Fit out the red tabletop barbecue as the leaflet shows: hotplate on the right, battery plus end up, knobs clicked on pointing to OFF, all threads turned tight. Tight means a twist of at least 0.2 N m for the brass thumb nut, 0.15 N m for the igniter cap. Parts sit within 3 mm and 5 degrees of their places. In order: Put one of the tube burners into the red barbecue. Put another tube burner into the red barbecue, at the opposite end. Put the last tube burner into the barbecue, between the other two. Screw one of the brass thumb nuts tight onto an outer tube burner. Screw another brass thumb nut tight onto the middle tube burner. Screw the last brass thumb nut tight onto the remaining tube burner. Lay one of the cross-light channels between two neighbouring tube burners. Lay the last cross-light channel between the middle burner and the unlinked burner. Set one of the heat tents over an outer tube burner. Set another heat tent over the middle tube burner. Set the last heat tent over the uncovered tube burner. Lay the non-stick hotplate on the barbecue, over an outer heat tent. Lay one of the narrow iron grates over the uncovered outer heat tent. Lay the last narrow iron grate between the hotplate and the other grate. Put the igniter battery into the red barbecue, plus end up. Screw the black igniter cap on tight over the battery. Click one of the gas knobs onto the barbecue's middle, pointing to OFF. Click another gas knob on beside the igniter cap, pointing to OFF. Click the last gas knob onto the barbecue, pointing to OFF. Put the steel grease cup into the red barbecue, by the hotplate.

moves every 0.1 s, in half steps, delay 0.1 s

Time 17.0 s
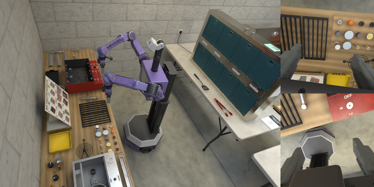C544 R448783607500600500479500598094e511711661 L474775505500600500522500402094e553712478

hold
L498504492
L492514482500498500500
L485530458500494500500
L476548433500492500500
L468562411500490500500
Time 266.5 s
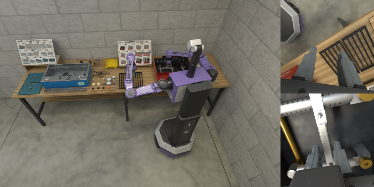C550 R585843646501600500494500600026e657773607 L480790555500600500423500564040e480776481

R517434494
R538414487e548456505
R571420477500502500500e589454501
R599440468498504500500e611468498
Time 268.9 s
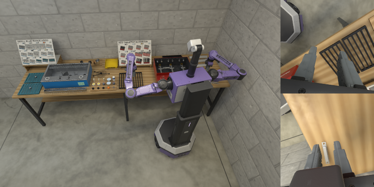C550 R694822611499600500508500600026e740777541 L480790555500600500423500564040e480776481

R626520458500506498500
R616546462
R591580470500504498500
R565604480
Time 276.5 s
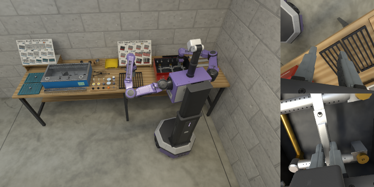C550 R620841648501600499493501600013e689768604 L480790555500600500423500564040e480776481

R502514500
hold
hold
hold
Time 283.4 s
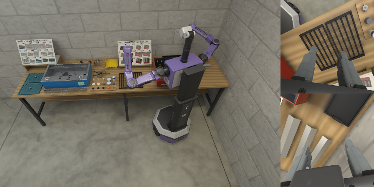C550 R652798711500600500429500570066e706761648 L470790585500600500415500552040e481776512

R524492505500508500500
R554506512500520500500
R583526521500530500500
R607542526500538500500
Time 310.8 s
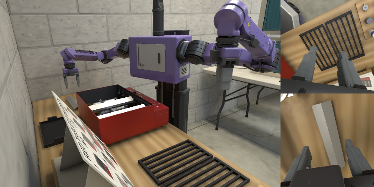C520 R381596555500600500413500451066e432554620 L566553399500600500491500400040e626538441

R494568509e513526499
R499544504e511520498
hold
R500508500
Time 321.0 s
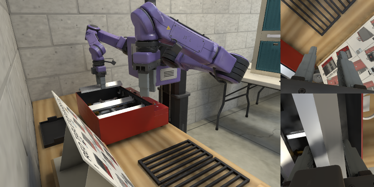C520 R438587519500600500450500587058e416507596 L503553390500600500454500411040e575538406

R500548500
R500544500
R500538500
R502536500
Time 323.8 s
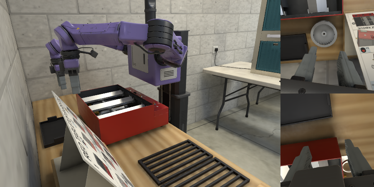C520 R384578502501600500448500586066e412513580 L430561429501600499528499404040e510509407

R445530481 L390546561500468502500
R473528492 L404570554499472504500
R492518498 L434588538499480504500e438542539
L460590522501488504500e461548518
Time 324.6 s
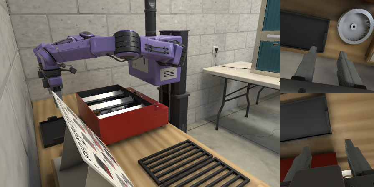C520 R372583498500600500448500586066e411518572 L405582443500600500552500414040e486517421

L500500502
R500500500
hold
hold
R498490500500500500462 L498490500500500500488
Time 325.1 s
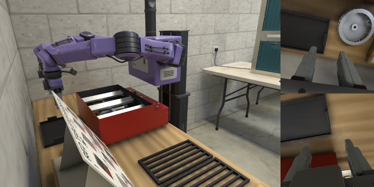C520 R372583498500600500448500586066e411518572 L405583443500600500552500414040e486517421

R495486497 L495488497
R483520492 L483520492
R476568490 L474568488
R466612488e494562464 L467610484e469566520
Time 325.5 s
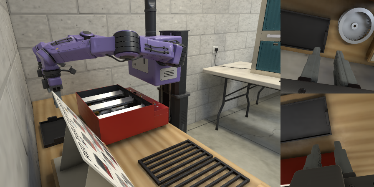C520 R371582497500600500448500586028e411518571 L404582442499600500552500415028e485517422

R462622487e497572460 L463624483500502500500e468574524
R468614489e501570461 L469616485e472572524
R476596490e504558464 L476596488e473560527
R487568495e503542476 L487566493e486542517
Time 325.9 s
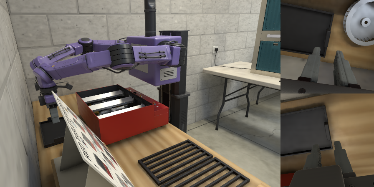C520 R365601495501600501448500586028e410529564 L398601439500600500551500414028e480529426

R493542496 L493542496e491526512
R498520498 Le495512503
L498508500
hold
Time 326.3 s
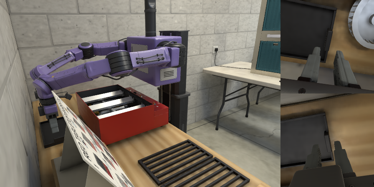C520 R363611494500600500448500586028e411535560 L397611439500600500551500414028e477535429

hold
R507490506 L509492504
R514488511 L517490508
R516518512 L519518508
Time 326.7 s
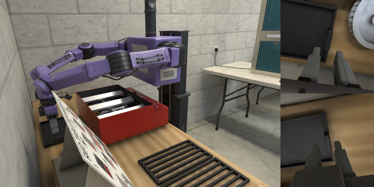C520 R364611494500600500448500586028e411535561 L397611439500600500551500414028e478535429

R512558509 L515558507
R507578504 L507578506
R502570500 L500570502e495540511
R500548500 L498546500e498532508
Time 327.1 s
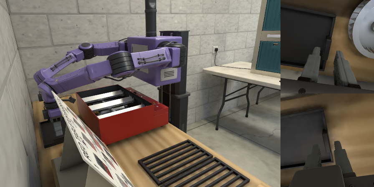C520 R366617496500600500448500586028e410536562 L400617440500600500551500414028e478536428

R502532500 L502530500
R502516500 L502516500
L500508500
hold
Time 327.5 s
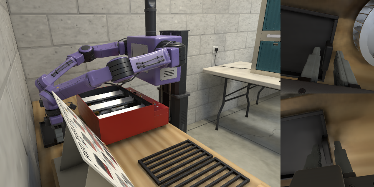C520 R366624496500600500448500586028e411540560 L399624440500600500551500414028e478541429

hold
hold
R500498500500500500480 L502498500500500500480
hold
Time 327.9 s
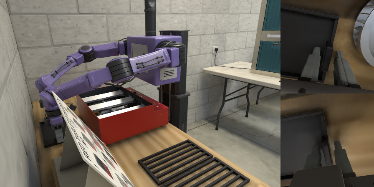C520 R366625496500600500448500586028e411540560 L399625440500600500551500414028e478541429

L500500500
R500500502500500500500
R500498502 L500498498
R500488502 L500488500
R500472502e496490509 L500474500
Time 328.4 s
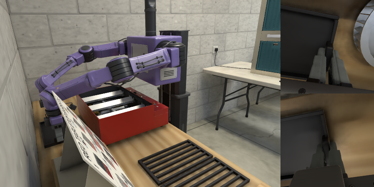C520 R366624496500600500449500586012e411540560 L399624440500600500551500414012e478541429

R500442502e494476517 L500442500
R502414500e493460521 L502414498
R506392499 L504390499
R512382501500502500500 L507382497500504500500
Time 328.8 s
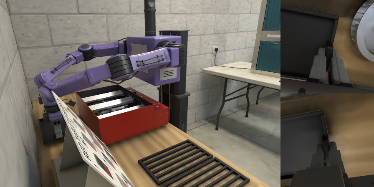C520 R366617496500600500449500586012e410536563 L399618440500600500551500414012e479537428

R524382501500506500500e500436529 L512382494500508500500e522438476
R537388500500510500500e501438533 L517388489500512500500e526446477
R553394500500514500500 L525396487500516500500e531452472
R566402500500516500500 L530404484500518500500e533458471
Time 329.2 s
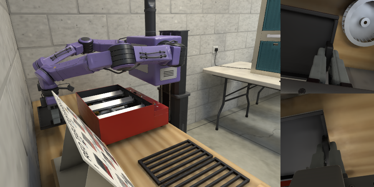C520 R369598496500600500452499588012e410525568 L401598439500600500549500413012e482526424

R580412500498520500500 L535412481500522500500
R588422499498522498500 L537420480500524500500
R597430497498524498500 L540430478500526500500
R601436496500526498500e518446520 L541436481500528498500
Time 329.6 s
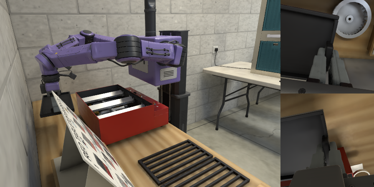C520 R381583496499600500462500593012e411514573 L406583436499600500538500407012e488519418

R604440495500526498500 L543440481500528500500
R606440493500526500500 L543440481500528500500
R604440493498526500500 L541438483500528500500
R607440491498528500500e526444502 L540438485500528500500
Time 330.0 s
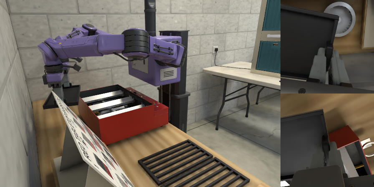C520 R398573495499600500478499598012e415505577 L413574432499600500523500403012e495515414

R607440489498526498500e529448498 L542438487500528498500e535484481
R605440489500526498500e532448493 L542440487500528500500
R605440487500526498500e538444488 L541442489500528500500
R604446486500526500500e538446486 L539446490500528500500
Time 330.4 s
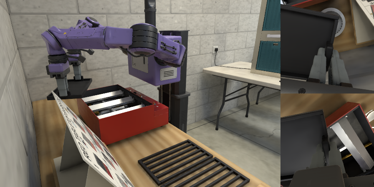C520 R416564494500600500495500600012e420495577 L420564429500600500506500400012e502512410

R591470488500522500500 L534470493500524500500
R572500492498516500500 L528498496498518500500
R543518493 L516518500500510498500
R519522496500504498500 L506522501500506498500
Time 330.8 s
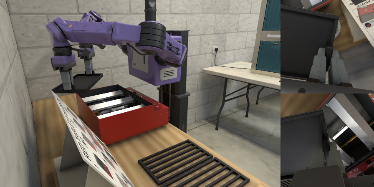C520 R432558492499600500509500600012e425487574 L426558428499600500491500400012e507511407

hold
R502504500 L499504504500500500500
hold
hold
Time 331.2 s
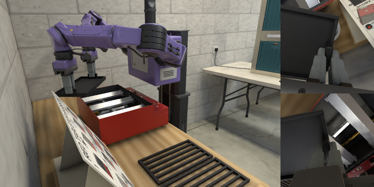C520 R434561491500600500512500599012e426487573 L427562427500600500488500401012e508512407

L502496502
B500500499
B500500493
B500500482
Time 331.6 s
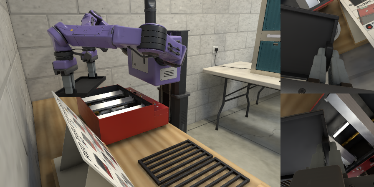C520 R434561492500600500512500599012e426487573 L427562427500600500488500401012e508512406

B500500467
L498494508 B500500453
R499498504 B500500442
R499498504 B500500432
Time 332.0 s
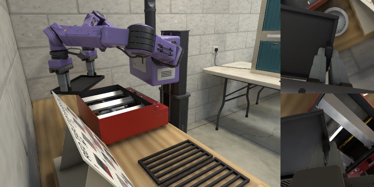C520 R431561500500600501521499598012e429487580 L417562437500600500479500402012e498512408

B500500425
R502496502 L501496506 B500500420
B500500418
B500500417
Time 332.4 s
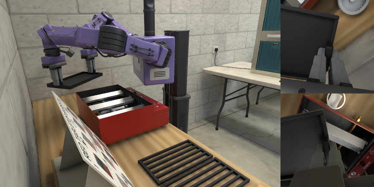C520 R426561521500600500541500591012e441487599 L400562462500600500459500409012e474512416

B500500420
B500500425
B501500434
B501500443
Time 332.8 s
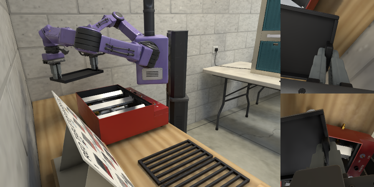C520 R426561543500600500560500580012e458487616 L388562491500600500440500420012e450512430

L502496500 B500500455
L502496498 B500500468
R503496495 B500500483
B497500491
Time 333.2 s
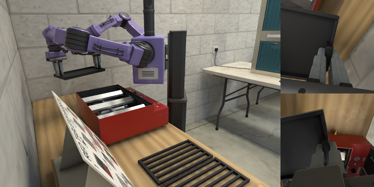C520 R428561555500600500569500573012e470487624 L384561508500600500431500427012e437512441

L503496497 B486500487
B471501474
R508494500500498502500 L510492502 B456502461
R514492503 L515488507 B445502452
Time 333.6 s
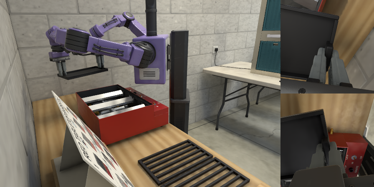C520 R435562558501600500573499569012e479487625 L388563513501600500428501431012e438512444

B438503447
B436503443
B439503444
L500498500500500500500 B446502452
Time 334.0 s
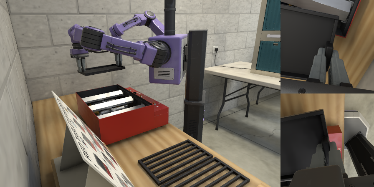C520 R465561566500600500582500557012e516487626 L412561528500600500418500443012e449512453

B457502462
B472501475
hold
L494502501
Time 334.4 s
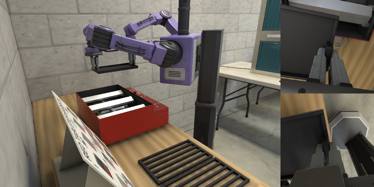C520 R485561568500600500587500549012e544487623 L429561536499600500413499451012e458512458

R490500498
hold
hold
R508492500500500500500 L508490500 B500500500
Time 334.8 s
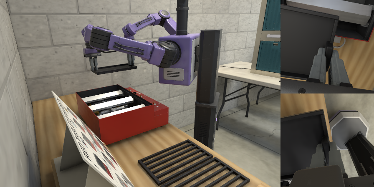C520 R483562567501600500587500549012e544487622 L427562535500600500413500451012e458512457

R502486498500500500500 L502486498
R497478495 L497478495
R488464479 L488464479
R482458461 L482456461
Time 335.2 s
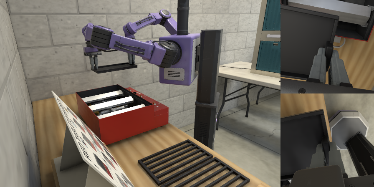C520 R483559567501600500587499549012e544487622 L427560535500600500413500451012e459511457

R470470434e460492448 L470468434
R458492413e443502434 L458492413
R451512401e433510425 L451512401
R447520400e435514418 L447518400
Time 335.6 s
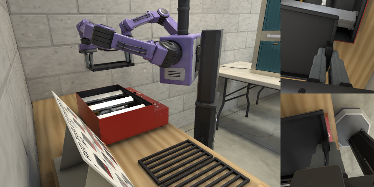C520 R478555556501600500587499549012e539485614 L422555524500600500413500451012e460510451

R450524403e439520416 L450520403
R457528410e444526420 L457524410
R470536432500500502500 L470534432
R480544454 L480542454
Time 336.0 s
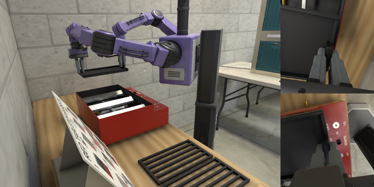C520 R469560539501600500587499549012e528488599 L413560507500600500413500451012e463515441

R490540479 L490538479
R497528495 L497526493
R502512502 L502510500
hold
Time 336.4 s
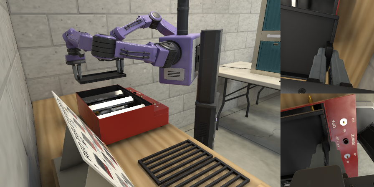C520 R467567535500600500587500549012e523491594 L410567503500600500413500451012e463519437

hold
R502498500
L502496500
hold
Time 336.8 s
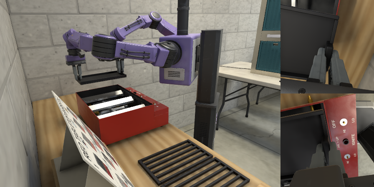C520 R467567535500600500587500549012e523492594 L411567503500600500413500451012e463519437

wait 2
L502496500
hold
R504498501 L504494501
hold
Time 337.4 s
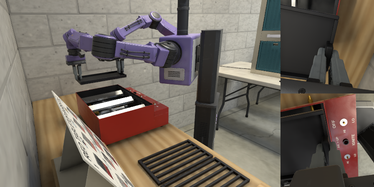C520 R467567535500600500587500549012e523491594 L411567503499600500413500451012e463519437

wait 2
L502496500
hold
R502502500 L500502500
R500512500 L498512500e495514503
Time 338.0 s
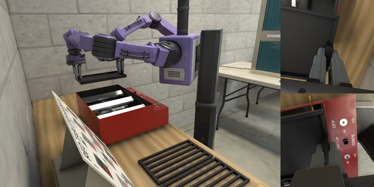C520 R467567535500600500587500549012e524491594 L411567503499600500413499451012e463519437

R496534499 L496534501
R494562499e478530497 L494560501
R496578499e476536497 L494578501
R500580500e476538497 L498582500
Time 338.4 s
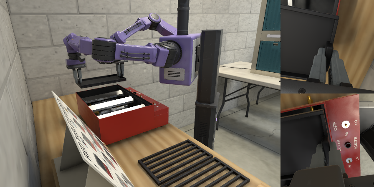C520 R466574535500600500587500549012e522494594 L410574503499600500413499451012e463522437

R502568500 L502568500
R504550499 L502548498
R504534501 L502530500
R502522500 L502522502
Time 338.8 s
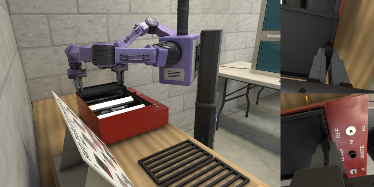C520 R466586535500600499587500549012e518500593 L409586503500600500413500451012e462526437

R501518504 L499516504
R501516504 L499520504
R499514504 L499520504
R499512504498498498500
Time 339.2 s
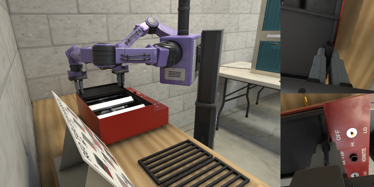C520 R466588535499600501587500549012e518500592 L410588503499600501413500451012e462527437

hold
hold
R499504504 L499504504
R499492504 L499492504
R499470504 L499470504
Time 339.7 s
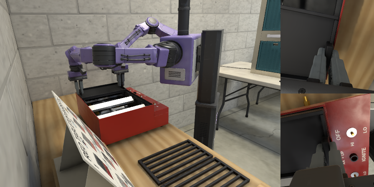C520 R466588535499600501587500549012e517500592 L410588503499600501413500451012e462527438

R499446504e511482513 L499444504
R502430500 L502428502
R504434499 L504432499
R504452499 L504452499
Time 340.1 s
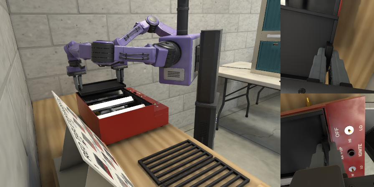C520 R465580536500600501587500549012e519498593 L409580504500600500413500451012e462524438

R500470500 L500468500
R500484500
hold
hold
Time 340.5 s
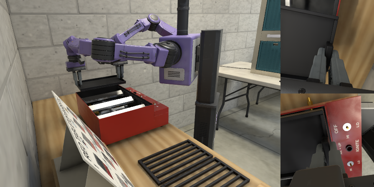C520 R465575536500600501587500549012e521495593 L409576504500600500413500451012e462522438

hold
hold
hold
R502510498 L502508498e501512494
R505524495 L503522497
